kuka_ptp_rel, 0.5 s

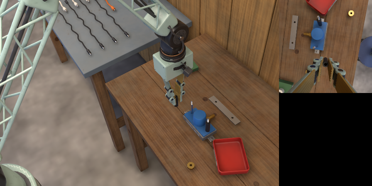R joints -4 37 111 -1 33 -86, 743 46 123, 0 -1 -100, -100 -1 0, 17. Torso joints 161. Camera 313 -652 1140, 24 60 -76, 86 -50 -12

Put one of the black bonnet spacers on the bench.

PTP_REL {A1 -0.92, A2 4.36, A3 2.43, A4 0.04, A5 -6.78, A6 0.88}
GRIP(9.2)
